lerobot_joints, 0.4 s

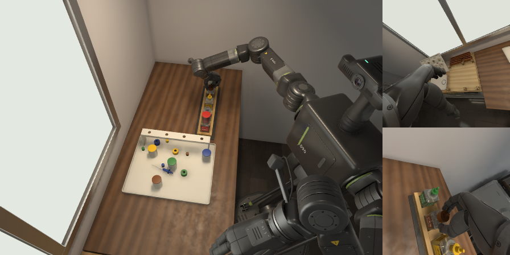R joints 91 92 -112 78 76 -100 150, 196 -687 122, 0 0 -100, -95 -30 0, 34, tips 14 21 124, 24 70 126, 7 70 126, -10 41 56, -22 42 51. L joints 109 39 -55 87 74 -112 40, 479 234 560, 0 0 -100, -100 0 0, 96, tips 15 12 123, 21 -106 124, 4 -106 125, -13 -107 122, -28 -104 102. Torso joints 355. Base. Camera 618 339 1154, -17 -59 -79, -96 28 0
{"right_j1.pos": 90.9, "right_j2.pos": 91.6, "right_j3.pos": -112.4, "right_j4.pos": 78.4, "right_j5.pos": 75.7, "right_j6.pos": -100.5, "right_j7.pos": 150.2, "right_grip.pos": 36, "right_thumb_x.pos": 14.3, "right_thumb_y.pos": 20.6, "right_thumb_z.pos": 124.3, "right_index_x.pos": 24.2, "right_index_y.pos": 69.6, "right_index_z.pos": 125.7, "right_middle_x.pos": 7.1, "right_middle_y.pos": 70.1, "right_middle_z.pos": 125.6, "right_ring_x.pos": -9.9, "right_ring_y.pos": 41.5, "right_ring_z.pos": 56.4, "right_little_x.pos": -21.8, "right_little_y.pos": 41.7, "right_little_z.pos": 50.6, "left_j1.pos": 109.3, "left_j2.pos": 39.5, "left_j3.pos": -54.7, "left_j4.pos": 87.2, "left_j5.pos": 73.8, "left_j6.pos": -112.3, "left_j7.pos": 40.2, "left_grip.pos": 100, "left_thumb_x.pos": 15.0, "left_thumb_y.pos": 12.0, "left_thumb_z.pos": 123.1, "left_index_x.pos": 21.1, "left_index_y.pos": -105.7, "left_index_z.pos": 124.2, "left_middle_x.pos": 4.0, "left_middle_y.pos": -106.2, "left_middle_z.pos": 125.3, "left_ring_x.pos": -12.5, "left_ring_y.pos": -106.9, "left_ring_z.pos": 121.5, "left_little_x.pos": -28.1, "left_little_y.pos": -104.4, "left_little_z.pos": 102.2, "t1.pos": 354.6, "forward.pos": 0.0, "left.pos": 0.0, "turn_left.pos": 0.0}

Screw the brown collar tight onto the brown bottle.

{"right_j1.pos": 93.6, "right_j2.pos": 107.1, "right_j3.pos": -113.5, "right_j4.pos": 101.6, "right_j5.pos": 48.8, "right_j6.pos": -82.7, "right_j7.pos": 113.6, "right_grip.pos": 46, "right_thumb_x.pos": 14.9, "right_thumb_y.pos": 17.5, "right_thumb_z.pos": 124.3, "right_index_x.pos": 24.1, "right_index_y.pos": 76.4, "right_index_z.pos": 125.7, "right_middle_x.pos": 6.1, "right_middle_y.pos": 76.3, "right_middle_z.pos": 125.6, "right_ring_x.pos": -9.8, "right_ring_y.pos": 40.2, "right_ring_z.pos": 64.2, "right_little_x.pos": -21.8, "right_little_y.pos": 39.9, "right_little_z.pos": 57.8, "left_j1.pos": 109.4, "left_j2.pos": 39.4, "left_j3.pos": -54.8, "left_j4.pos": 87.2, "left_j5.pos": 73.9, "left_j6.pos": -112.2, "left_j7.pos": 40.2, "left_grip.pos": 100, "left_thumb_x.pos": 15.0, "left_thumb_y.pos": 12.0, "left_thumb_z.pos": 123.1, "left_index_x.pos": 21.1, "left_index_y.pos": -105.7, "left_index_z.pos": 124.2, "left_middle_x.pos": 4.0, "left_middle_y.pos": -106.2, "left_middle_z.pos": 125.3, "left_ring_x.pos": -12.5, "left_ring_y.pos": -106.9, "left_ring_z.pos": 121.5, "left_little_x.pos": -28.1, "left_little_y.pos": -104.4, "left_little_z.pos": 102.2, "t1.pos": 354.5, "forward.pos": -0.2, "left.pos": 0.0, "turn_left.pos": 0.0}
